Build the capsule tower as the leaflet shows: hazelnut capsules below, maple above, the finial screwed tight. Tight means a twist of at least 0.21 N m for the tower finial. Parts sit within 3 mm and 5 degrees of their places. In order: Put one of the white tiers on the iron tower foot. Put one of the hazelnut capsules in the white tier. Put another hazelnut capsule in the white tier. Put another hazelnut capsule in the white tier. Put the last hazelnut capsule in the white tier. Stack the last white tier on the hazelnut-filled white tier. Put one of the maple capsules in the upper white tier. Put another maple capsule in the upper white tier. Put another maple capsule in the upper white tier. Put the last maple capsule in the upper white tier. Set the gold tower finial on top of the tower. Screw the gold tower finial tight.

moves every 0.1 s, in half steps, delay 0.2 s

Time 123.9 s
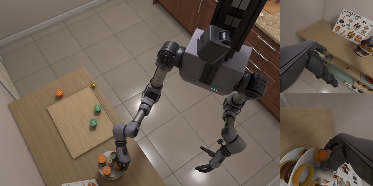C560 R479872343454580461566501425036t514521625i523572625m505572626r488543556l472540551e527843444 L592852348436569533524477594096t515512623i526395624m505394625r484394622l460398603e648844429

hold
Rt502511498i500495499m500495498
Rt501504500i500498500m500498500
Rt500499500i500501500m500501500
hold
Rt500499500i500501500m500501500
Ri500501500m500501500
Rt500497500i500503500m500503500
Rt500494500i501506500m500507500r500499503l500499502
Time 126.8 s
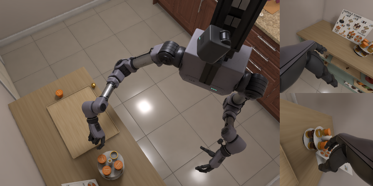C560 R441863373463579451580500439057t515511625i524583625m505583626r489540566l473538559e483818476 L592852348436569533524477594096t515512623i526395624m505394625r484394622l460398603e649844429

R492570508500494500500
R498540502
R500514500
hold
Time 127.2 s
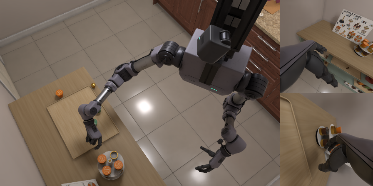C560 R436881377466579448583499445057t515511625i524583625m505583626r489540566l473538559e485822469 L592852348436569533524477594096t515512623i526395624m505394625r484394622l460398603e648844429

hold
hold
hold
R498500502
hold
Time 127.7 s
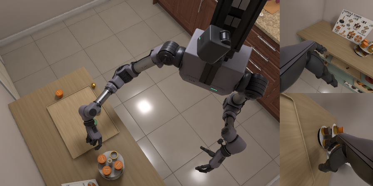C560 R436882377466579449583500445057t515511625i524583625m505583626r489540566l473538559e486823468 L592852348436569533524477594096t515512623i526395624m505394625r484394622l460398603e648844429

R498500502
hold
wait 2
B499497498
B498488493
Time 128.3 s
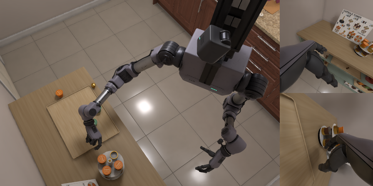C560 R436882378466579449583500445057t515511625i524583625m505583626r489540566l473538559e485823469 L592852348436569533524477594096t515512623i526395624m505394625r484394622l460398603e648844429

R498498502 B496476487
B494464480
B492455474
R498500502500498500500 B490447469
